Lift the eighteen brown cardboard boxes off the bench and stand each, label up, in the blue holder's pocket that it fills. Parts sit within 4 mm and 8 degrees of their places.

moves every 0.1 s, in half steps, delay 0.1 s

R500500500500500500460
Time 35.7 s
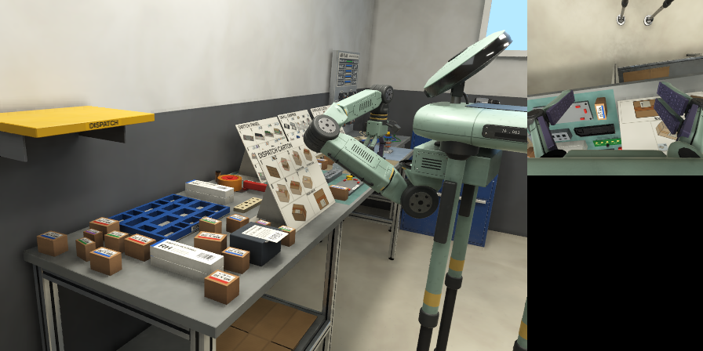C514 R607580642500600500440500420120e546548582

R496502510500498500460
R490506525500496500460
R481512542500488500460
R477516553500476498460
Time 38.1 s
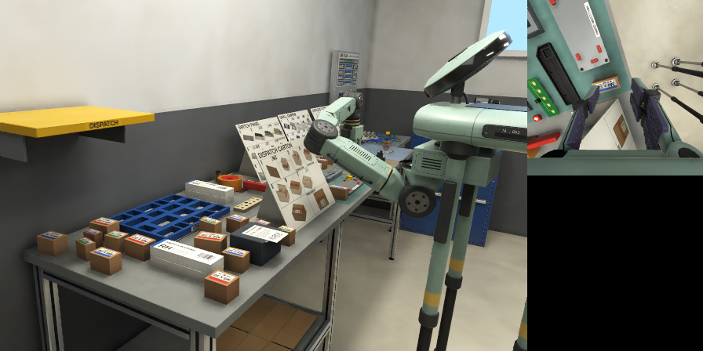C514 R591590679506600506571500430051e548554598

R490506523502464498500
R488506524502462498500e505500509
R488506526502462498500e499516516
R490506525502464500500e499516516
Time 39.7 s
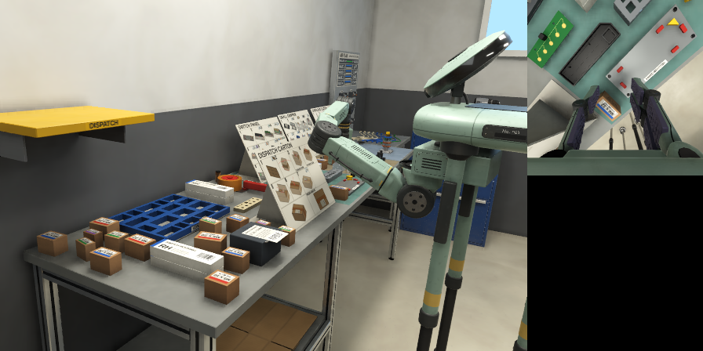C514 R581596700495599514594500534051e553555609

R490506525502464500500e506518525
R488508524502464500500e506518523
R488508524502462502500e513506520
R490506525502462502500
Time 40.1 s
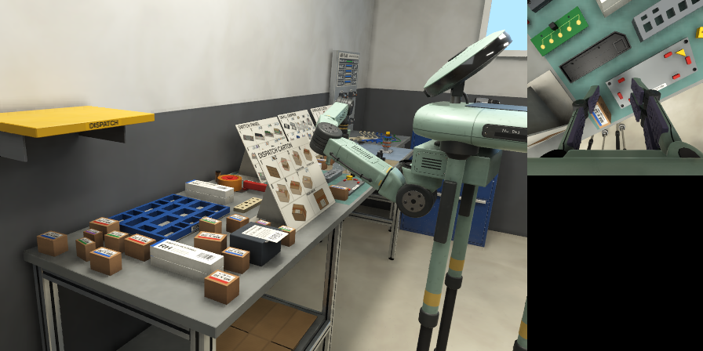C514 R579598705491599513581500559051e556558615

R490506523502462502500
R488506522504464503500
R488506524504462503500
R488508524502462502500
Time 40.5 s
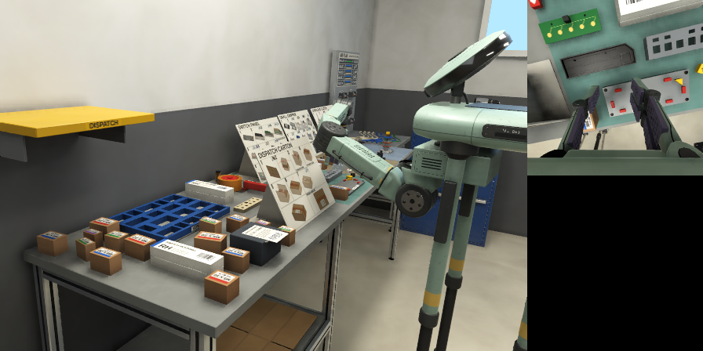C514 R577599710486598511561500579051e560557619

R488508526502462502500
R488508526502464502500
R487510528502464502500
R484512534502464502500
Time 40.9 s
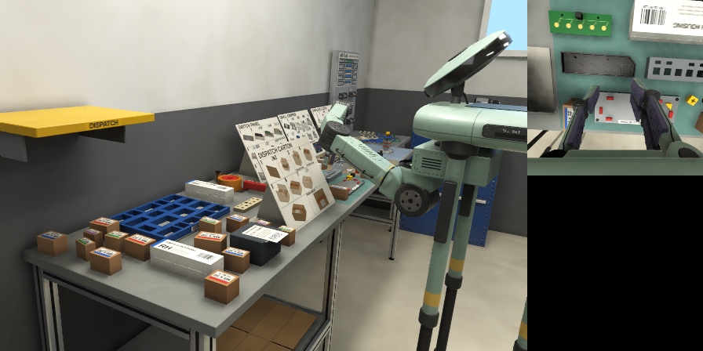C514 R574601716482598507537500593051e565558625

R481516542502464502500
R478522549502466502500
R480524547500474502500
R486526536500486502500
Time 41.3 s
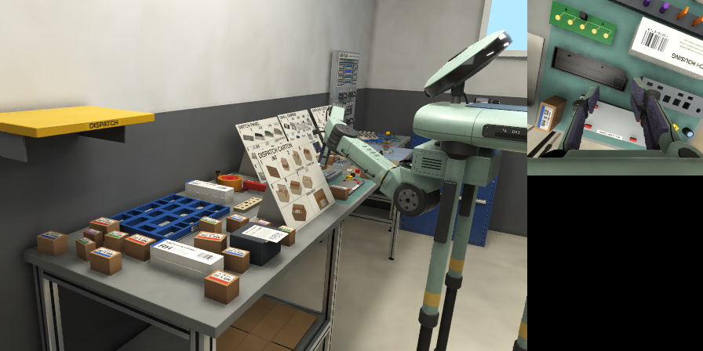C514 R570605726480598502513501599051e576563636

R491518521
hold
hold
hold
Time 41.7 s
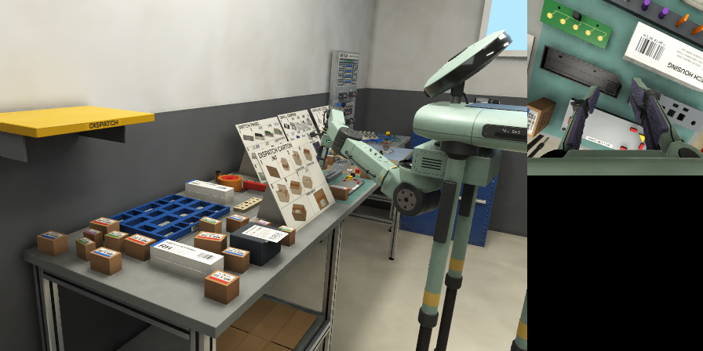C514 R568608728480598502511500599051e579565639

hold
hold
B502501496
B507504485
B515508471
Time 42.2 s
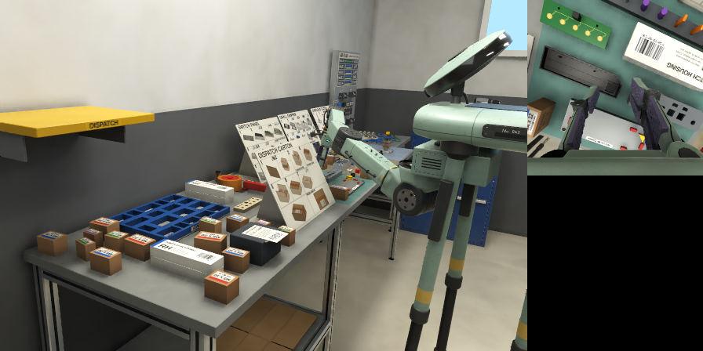C514 R570607729479598502512500599051e579565640

B522512457
B528515446
B532518436
B535519431
